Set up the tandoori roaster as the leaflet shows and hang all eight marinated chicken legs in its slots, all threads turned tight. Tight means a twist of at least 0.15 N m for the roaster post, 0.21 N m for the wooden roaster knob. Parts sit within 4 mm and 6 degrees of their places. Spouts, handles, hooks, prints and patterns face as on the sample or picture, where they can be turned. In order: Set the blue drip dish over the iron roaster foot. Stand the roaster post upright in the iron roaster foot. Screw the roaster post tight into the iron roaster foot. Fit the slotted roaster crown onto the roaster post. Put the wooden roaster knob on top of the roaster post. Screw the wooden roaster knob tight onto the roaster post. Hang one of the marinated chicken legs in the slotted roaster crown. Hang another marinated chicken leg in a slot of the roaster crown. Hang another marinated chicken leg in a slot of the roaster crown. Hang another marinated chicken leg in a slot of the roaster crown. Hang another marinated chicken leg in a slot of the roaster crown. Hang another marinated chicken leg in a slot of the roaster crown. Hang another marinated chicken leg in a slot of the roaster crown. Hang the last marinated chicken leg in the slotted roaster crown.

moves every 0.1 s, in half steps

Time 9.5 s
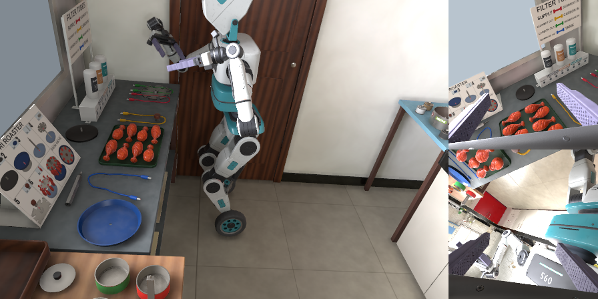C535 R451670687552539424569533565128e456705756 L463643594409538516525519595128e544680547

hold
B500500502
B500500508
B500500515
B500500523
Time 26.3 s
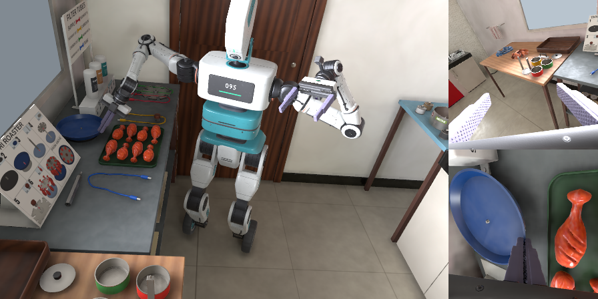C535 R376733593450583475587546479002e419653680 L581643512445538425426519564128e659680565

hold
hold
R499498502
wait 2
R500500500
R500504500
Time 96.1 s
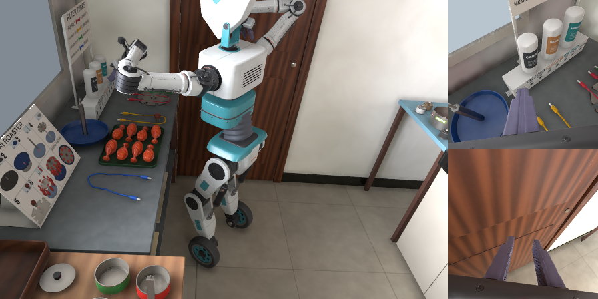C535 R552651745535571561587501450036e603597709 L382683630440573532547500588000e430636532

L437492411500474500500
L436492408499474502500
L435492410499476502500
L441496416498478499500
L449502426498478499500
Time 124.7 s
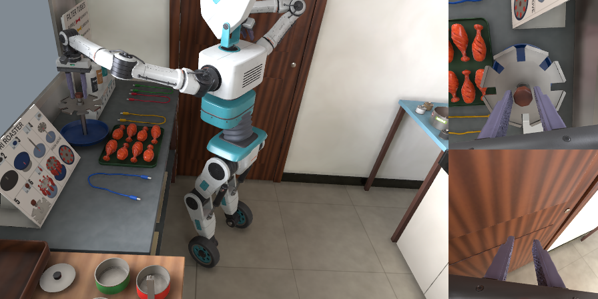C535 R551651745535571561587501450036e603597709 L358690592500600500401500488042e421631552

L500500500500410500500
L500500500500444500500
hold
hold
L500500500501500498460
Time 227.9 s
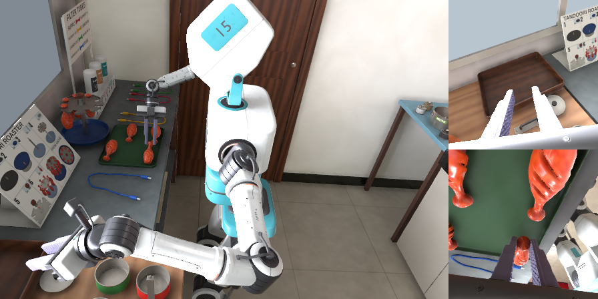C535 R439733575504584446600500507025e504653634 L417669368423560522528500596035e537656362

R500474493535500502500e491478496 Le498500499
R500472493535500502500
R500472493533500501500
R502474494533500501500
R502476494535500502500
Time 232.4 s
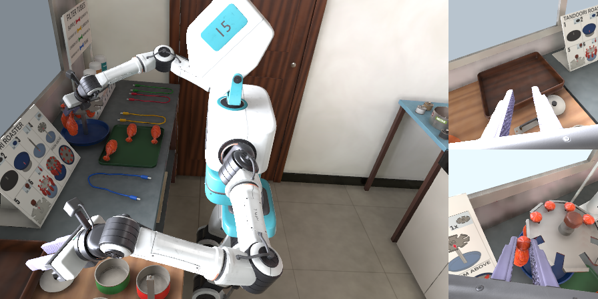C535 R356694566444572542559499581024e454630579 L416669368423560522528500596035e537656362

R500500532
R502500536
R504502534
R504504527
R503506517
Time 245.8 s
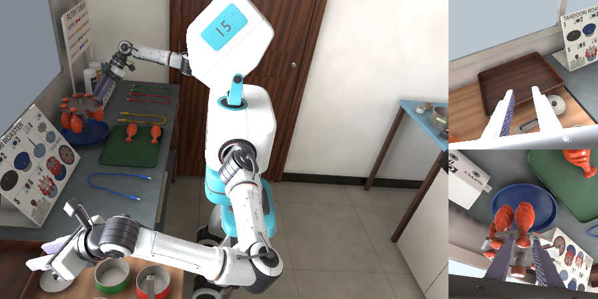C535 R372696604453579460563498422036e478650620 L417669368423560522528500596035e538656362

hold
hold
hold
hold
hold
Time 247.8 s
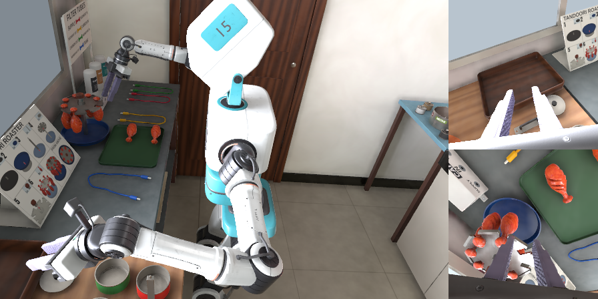C535 R387693600467591476574510434036e483644623 L417669368423560522528500596035e538656362

R562514487531482487500
R559514487531482487500
R558516489529482486500
R558518489529482486500
R558522489530484484500
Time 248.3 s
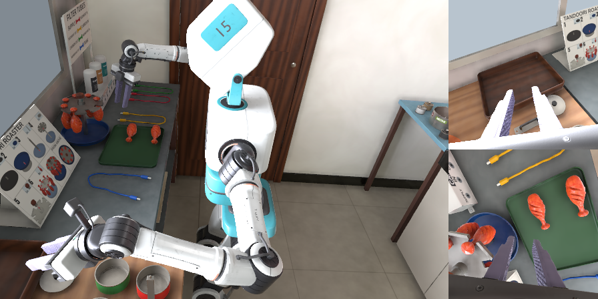C535 R403697597480598500586517451036e486643625 L416669368423560522528500596035e537656362

R554526488530482484500
R550530490529482486500
R549534492529482486500e488496492
R549536492532482485500e485496490
R547534491531482487500e482498488
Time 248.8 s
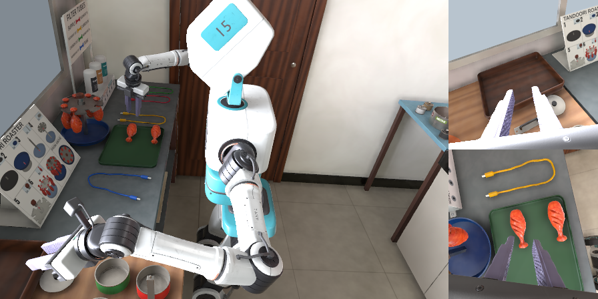C535 R418706595491596527594517472036e483642623 L417669368423560522528500596035e537656362

R547536491529484486500e478502485
R547536491529484486500e471500478
R547534491531484487500e470504477
R546532493531482487500
R544532492529482486500
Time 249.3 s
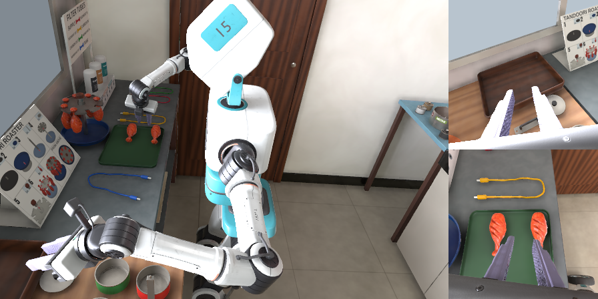C535 R431715592495585552599510492036e476643618 L417669368423560522528500596035e537656362

R542530492526484486500e461494461
R534526492522488489500e464488461
R529520493518490491500e471502471
R521514495514492493500
R511508498508496496500
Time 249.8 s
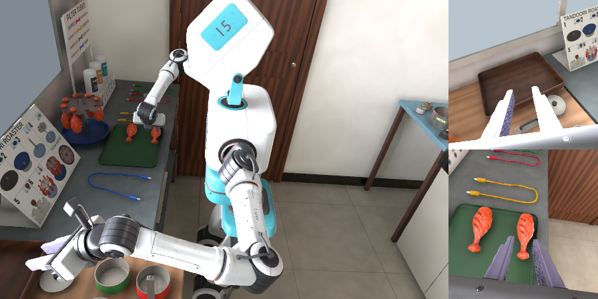C535 R439722590496573568600501505036e467643609 L416669368423560522528500596035e538656362

R506504499
R503502499500500500500
hold
hold
R500508500
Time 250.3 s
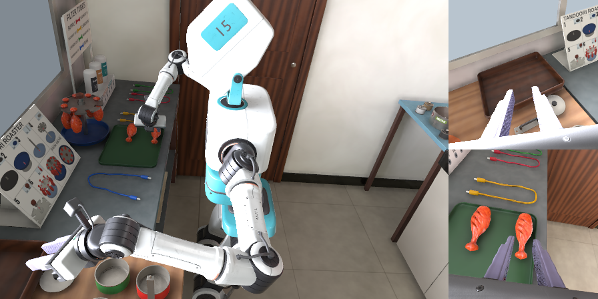C535 R440722590496572569600500506036e466644608 L417669368423560522528500596035e538656362

R500518500
R499532502
R499542502
R500548500
R498546499
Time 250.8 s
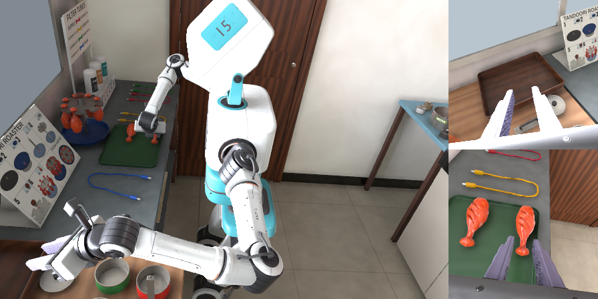C535 R440730591496572569600500506036e465649607 L417669368423560522528500596035e538656362

R498536499
R497522501
R497512501
R496508499
R497508498
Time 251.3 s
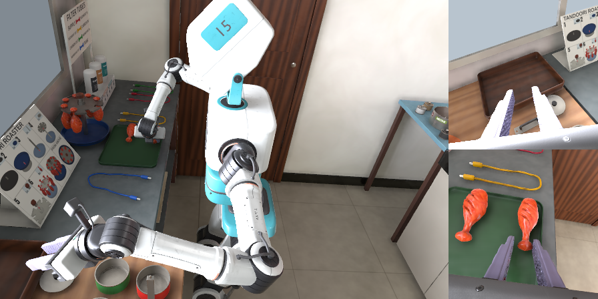C535 R439738591496572569600500506036e463652605 L417669368423560522528500596035e538656362

R498510499
R500510500
R500508500
hold
hold
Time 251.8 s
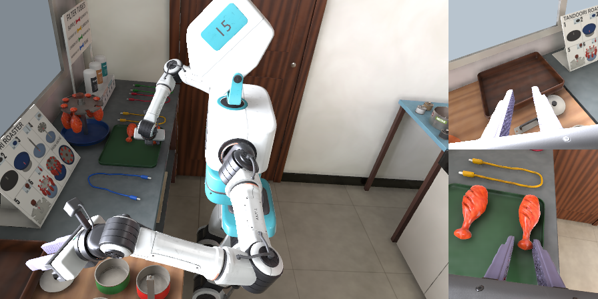C535 R439740590496572569600500506036e463653605 L417669368423560522528500596035e538656362

hold
R500500500500500500497
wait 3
R500500500500500500497
hold
R500500500500500500497
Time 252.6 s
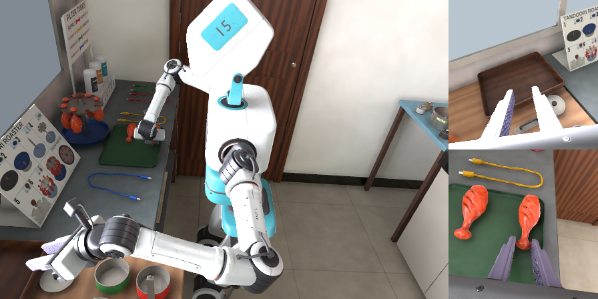C535 R439740590496572569600500506030e463653605 L417669368423560522528500596035e538656362

hold
R500500500500500500497
hold
R499498502498500499500
R501494503496500499500
R501490503487500501497
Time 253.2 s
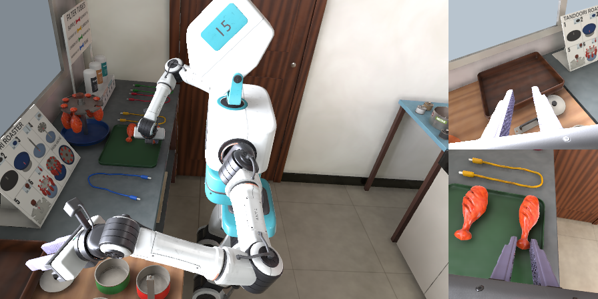C535 R439739591496574567600500506025e464652606 L416669368423560522528500596035e538656362

R501484506477502499500
R500480507471502497500
R500478507468500497500
R500476507465500498500
R500474507465500498500
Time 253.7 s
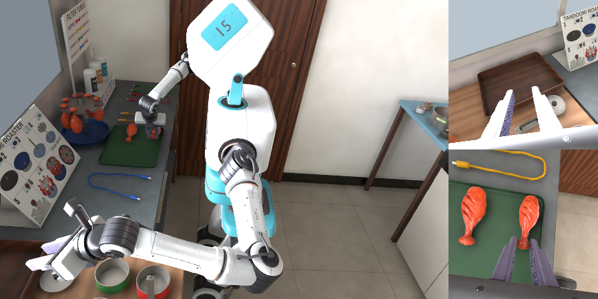C535 R439733593498591542600500505024e479647621 L416669368423560522528500596035e538656362

R500472507465500498500
R500472507465500498500
R500474507465500498500
R498474506465500498500
R498474506465500498500
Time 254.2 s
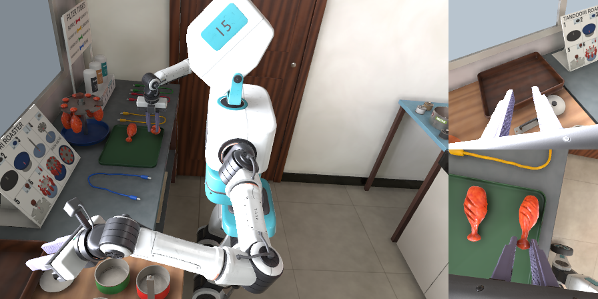C535 R439726594500600509600500506024e498647632 L417669368423560522528500596035e538656362

R500476507465500498500
R501478506465500498500
R499478504465500498500
R499480504466500496500
R499482504466500496500
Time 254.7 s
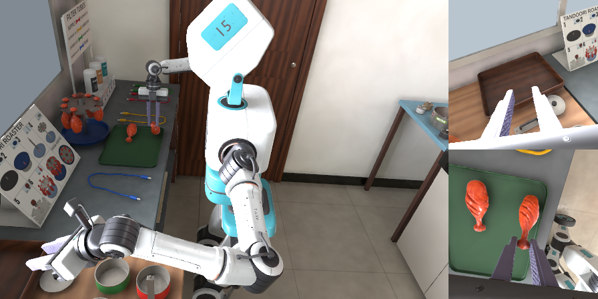C535 R439719596502597475600500506024e509650635 L417669368423560522528500596035e538656362

R501482503465500498500
R501482503465500498500
R501478503465500498500
R501472503467502499500
R499466502467502499500
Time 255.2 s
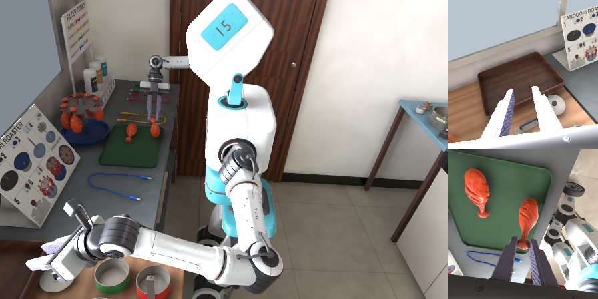C535 R439713597503583444600500505024e512651636 L416669368423560522528500596035e538656362

R500460500465500498500
R500458500465500498500
R500456500467500499500
R500460500472500498500
R498470499481500499500
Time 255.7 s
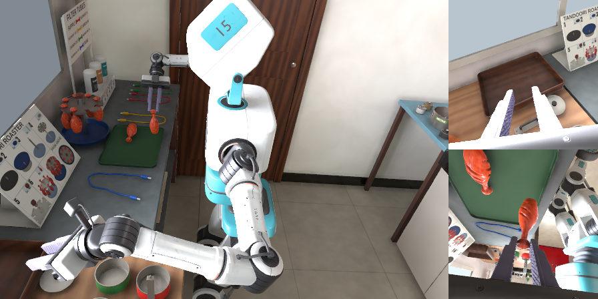C535 R439702597504562422600500505024e510651635 L417669368423560522528500596035e538656362

R498484499490500500500
R500494500
hold
hold
R487492494500504500500
R471484485500510500500
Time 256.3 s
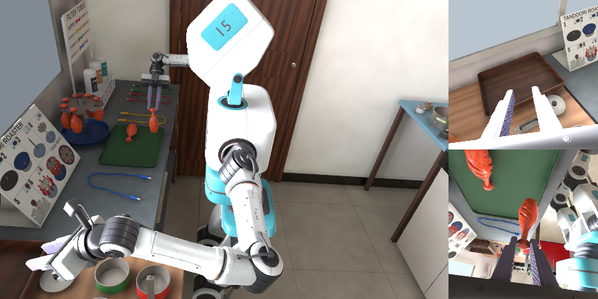C535 R438700596503560420600500504024e509651635 L417669368423560522528500596035e538656362

R448476477501518498500
R428470468503524499500e477486494 Le501500498
R413474460503528499500e470484491
R407484459503530499500e466486489
R404494459504530501500
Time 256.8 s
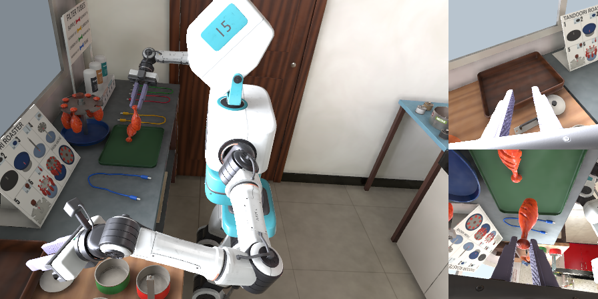C535 R418694587486562423598500481024e502648633 L417669368423560522528500596035e538656362

R403498458503530502500
R401500457503532502500
R400500459504532501500
R403500458503530499500
R406500460502530501500e451484472
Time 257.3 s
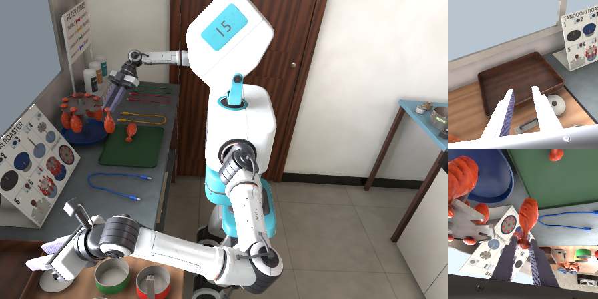C535 R391694575465565432589501455024e489646627 L416669368423560522528500596035e538656362

R418502471503526502500
R434500484502520501500
R454500503500512500500
R469500517
R475500526
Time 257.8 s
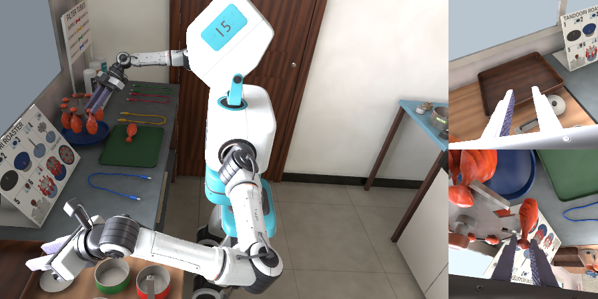C535 R374694573455566439581502442024e479644621 L416669368423560522528500596035e538656362

R476502528
R480504525
R488504518
R492502512502502501500
R497504505502500501511
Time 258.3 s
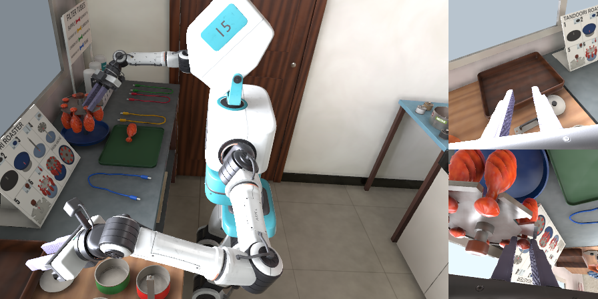C535 R370695578455566440581502441024e475646618 L416669368423560522528500596035e538656362

hold
R499502502
hold
hold
hold
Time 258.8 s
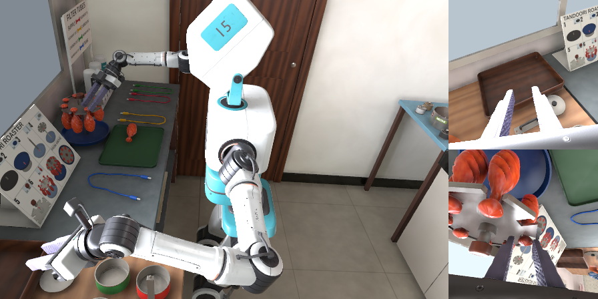C535 R369695579454565440581503442035e475646618 L416669368423560522528500596035e537656362

hold
hold
hold
R501498498
R503492499
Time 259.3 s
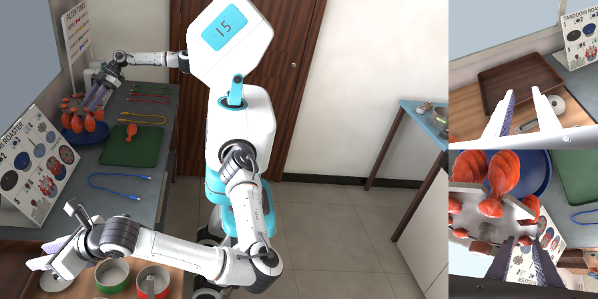C535 R369695579454566440581503442035e475646618 L416669368423560522528500596035e538656362

R506484499504500498500
R512478501507498497500
R519478501512496496500
R527484504519494494500
R534492504526492491500
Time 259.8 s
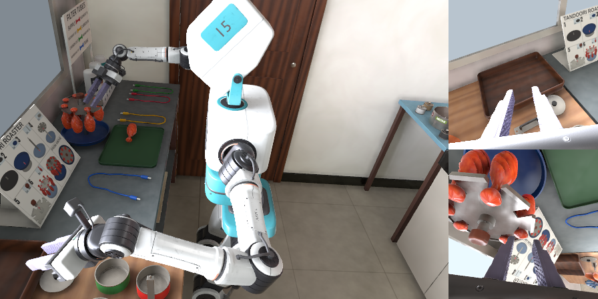C535 R373690579458572445583506444035e477641618 L416669368423560522528500596035e538656362

R540500505531492490500
R544504506534492489500e511460498
R548506508534490489500e508460496
R546504507534490489500
R545506509535490488500
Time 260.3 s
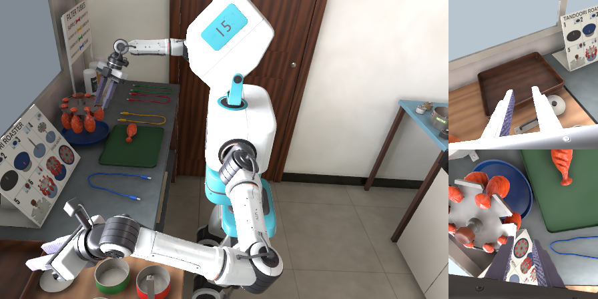C535 R385691581470590468588514455035e480631618 L417669368423560522528500596035e538656362

R542510509535490488500
R538514509534490489500
R533522508534490489500
R530528509535490488500e482494480
R524532507533490486500
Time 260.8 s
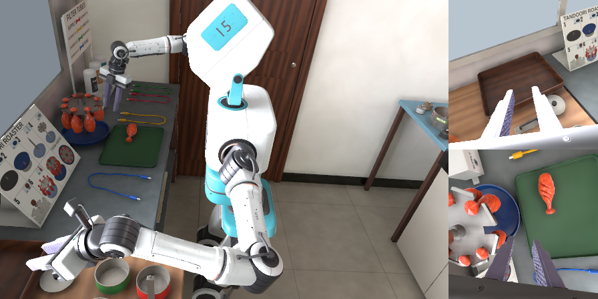C535 R396696583481598497593517469035e478625614 L417669368423560522528500596035e538656362

R520536509532490488500
R520538509534490489500e472506476
R520538509534492489500e471512475
R520538509534490489500
R519536511534490489500e470510470
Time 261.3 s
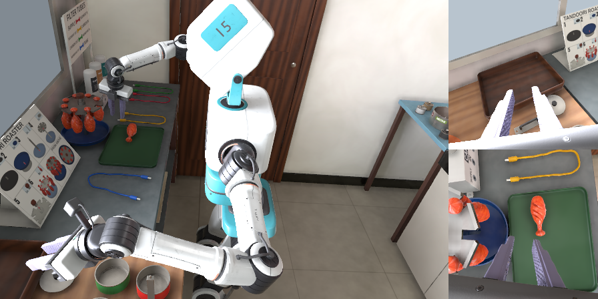C535 R401706586491596528597515483035e470626606 L416669368423560522528500596035e537656362

R519534508534490489500e466518468
R519536508534490489500e465518462
R519534508534490489500
R519532508534490489500e467524460
R517532507534492489500e469534464
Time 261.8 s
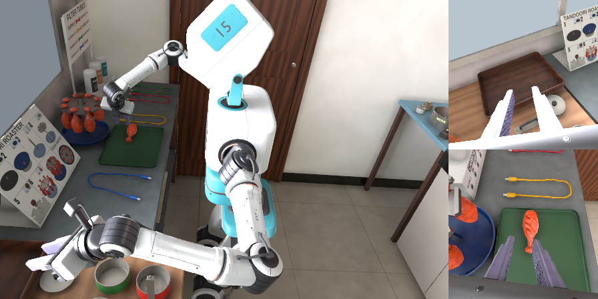C535 R407715588496582557600508496035e461631596 L417669368423560522528500596035e537656362

R514530507531492490500e471532461
R513526506527492492500
R512520503522494493500
R508514503515496496500
R505508503508498498500
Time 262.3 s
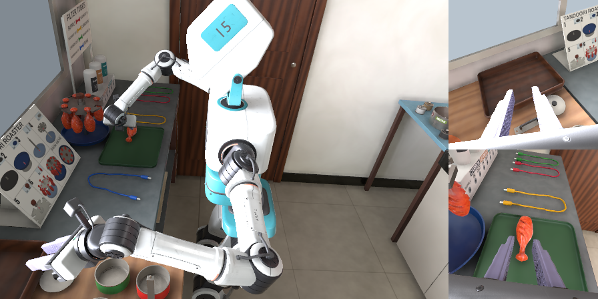C535 R410722589497568574600501503035e455638587 L417669368423560522528500596035e537656362

hold
R501500498501500498500
hold
hold
hold
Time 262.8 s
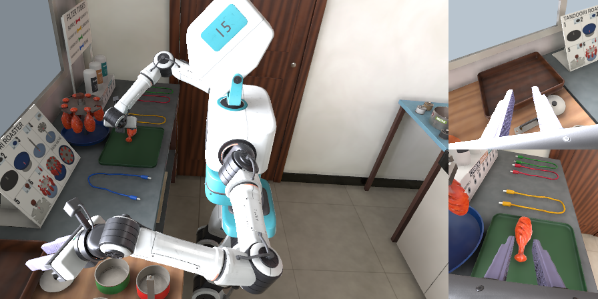C535 R410722590498565576600500503035e454639586 L416669368423560522528500596035e537656362

hold
hold
hold
hold
hold
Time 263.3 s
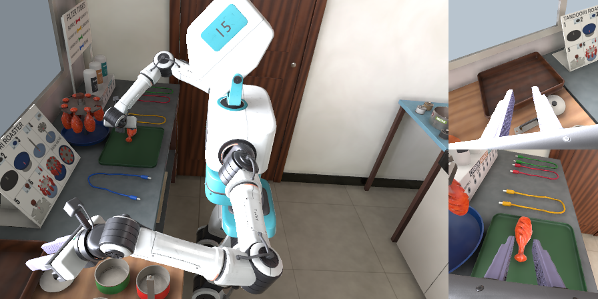C535 R410722590498565576600500503035e454639586 L417669368423560522528500596035e537656362

hold
hold
hold
R500508500
R500516500
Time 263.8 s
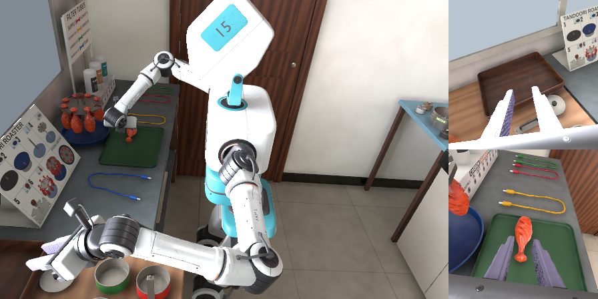C535 R410723590498566576600500503035e454639586 L417669368423560522528500596035e537656362

R502528501
R502538501
R500544500
R500544500500502500500
R500540500
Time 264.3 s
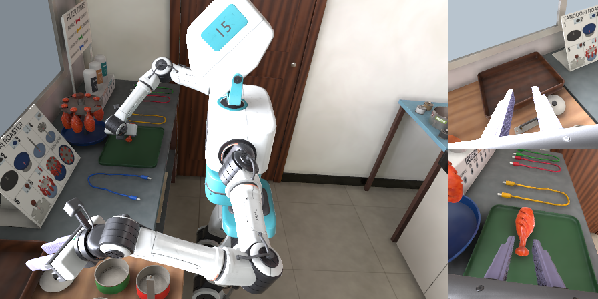C535 R410732590498565576600500503035e453645584 L417669368423560522528500596035e537656362

R500534500e499530502
R503526499e502528508
R502518501e501520506
R500512500
R498508499
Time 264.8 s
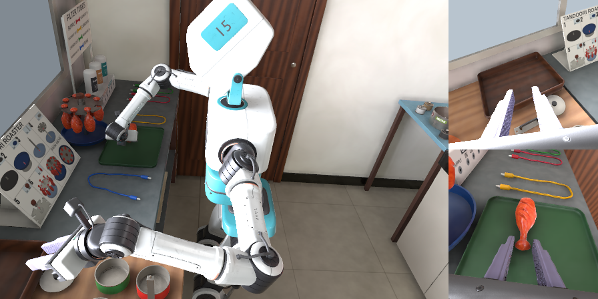C535 R411739590499565576600500502035e452652584 L416669368423560522528500596035e538656362

R498502499
hold
hold
hold
hold
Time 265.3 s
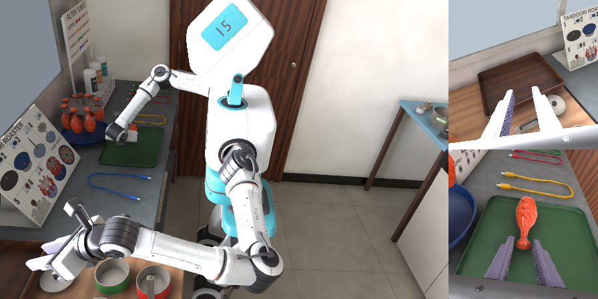C535 R410740590498565576600500502035e452652584 L417669368423560522528500596035e538656362

hold
R500500500500500500497
hold
hold
hold
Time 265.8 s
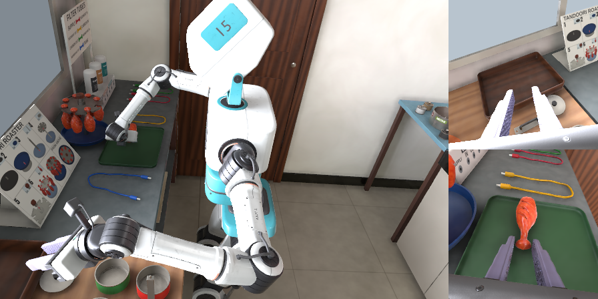C535 R410740590498565576600500502032e452652584 L417669368423560522528500596035e538656362

R500500500500500500497
hold
R500500500500500500497
hold
R500500500500500500497
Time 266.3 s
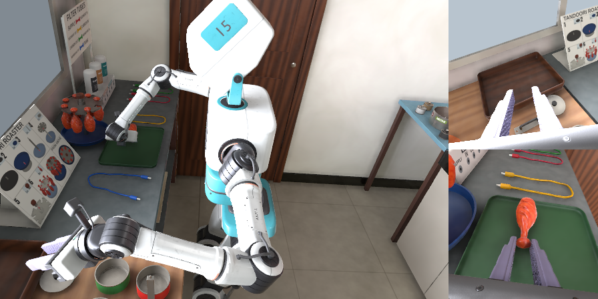C535 R410740590498565576600500502027e452652584 L417669368423560522528500596035e538656362

hold
hold
R500496500496500499500
R501492503490500500497
R501486506483500500500
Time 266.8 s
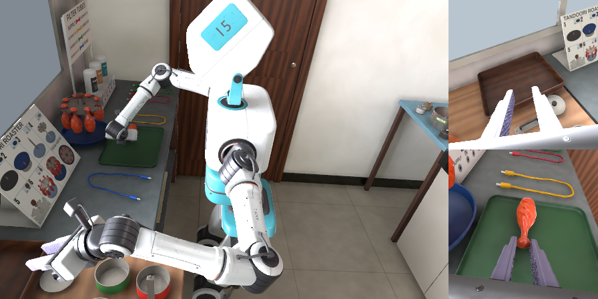C535 R410739590498568573600500503025e453650587 L416669368423560522528500596035e538656362

R500482507474500499500
R500476507470502499500
R500476507467502499500
R500474507464500500500
R500474507464500500500
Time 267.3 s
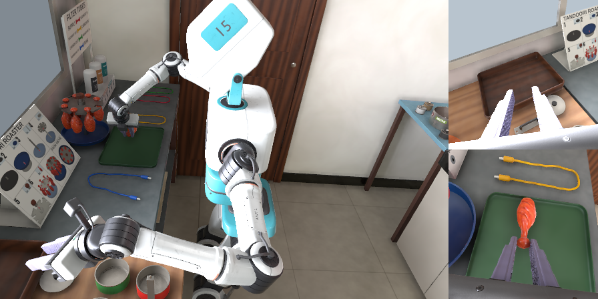C535 R410734592499585553600500502024e463643604 L416669368423560522528500596035e538656362

R500474507467500499500
R500474507467500499500
R500474507465500498500
R500474507465500498500
R500476507467500499500
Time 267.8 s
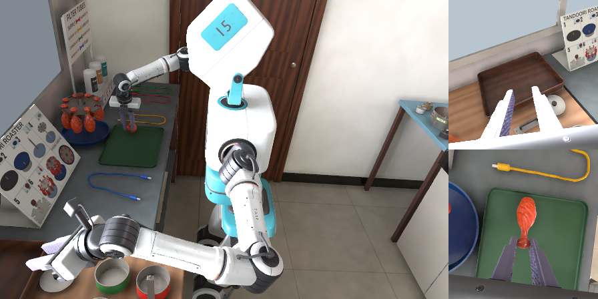C535 R411727594500598521600500502024e475642617 L417669368423560522528500596035e538656362

R499476504467500499500
R499476504464500500500
R499478504464500500500
R501482506465500498500
R501482503465500498500
